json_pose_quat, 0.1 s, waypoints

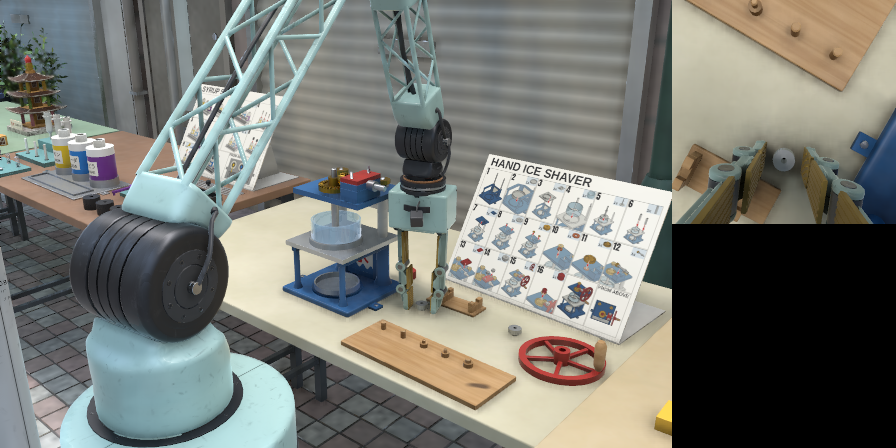R 119 -670 25, 0 0 -100, 94 34 0, 44. Base. Camera -679 415 686, 65 -68 -35, -73 -68 -3
{"arm": {"position": [0.119, -0.670, 0.025], "rotation": [0.001, -0.575, -0.818, 0.002], "gripper": 0.044}, "base": [0.000, 0.000, 0.000]}

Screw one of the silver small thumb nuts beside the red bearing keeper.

{"arm": {"position": [0.118, -0.670, 0.026], "rotation": [0.000, -0.574, -0.819, -0.002], "gripper": 0.006}, "base": [-0.001, 0.000, 0.000]}
